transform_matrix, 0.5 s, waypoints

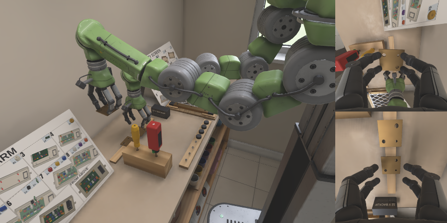R 613 -111 71, 0 0 -100, 98 -21 0, 55, tips 18 -36 146, 18 36 146, -18 35 146, -18 -36 147. L 650 61 265, -1 0 -100, 94 -34 -1, 42, tips 18 28 146, 18 -30 146, -18 -30 147, -18 31 147. Base. Camera 274 640 676, 20 -80 -56, -97 -23 -3
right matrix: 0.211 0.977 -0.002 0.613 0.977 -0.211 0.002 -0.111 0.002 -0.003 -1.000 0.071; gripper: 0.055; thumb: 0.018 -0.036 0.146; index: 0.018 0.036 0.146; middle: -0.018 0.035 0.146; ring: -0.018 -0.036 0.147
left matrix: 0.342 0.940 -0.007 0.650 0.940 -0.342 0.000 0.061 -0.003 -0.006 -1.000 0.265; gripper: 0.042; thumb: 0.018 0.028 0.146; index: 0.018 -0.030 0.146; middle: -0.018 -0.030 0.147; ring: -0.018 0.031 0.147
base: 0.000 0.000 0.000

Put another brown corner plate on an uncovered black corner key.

right matrix: 0.211 0.977 -0.002 0.612 0.977 -0.211 0.002 -0.111 0.002 -0.002 -1.000 0.026; thumb: 0.018 -0.034 0.146; index: 0.018 0.034 0.146; middle: -0.018 0.034 0.146; ring: -0.018 -0.034 0.147
left matrix: 0.342 0.940 -0.007 0.650 0.940 -0.342 0.000 0.061 -0.002 -0.006 -1.000 0.265; gripper: 0.027; thumb: 0.018 0.014 0.142; index: 0.018 -0.006 0.139; middle: -0.018 -0.006 0.139; ring: -0.018 0.005 0.139
